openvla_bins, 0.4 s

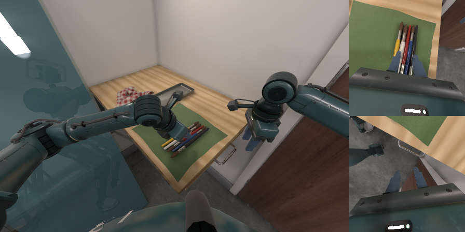R 249 89 460, 1 75 67, 16 -66 74, 36. L 35 60 495, 46 35 81, 64 51 -58, 31. Base. Head 8 42. Camera 1249, 0 -74 -67

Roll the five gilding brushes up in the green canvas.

128 128 128 128 128 128 84 154 135 119 92 96 155 89 128 128 128 128 128
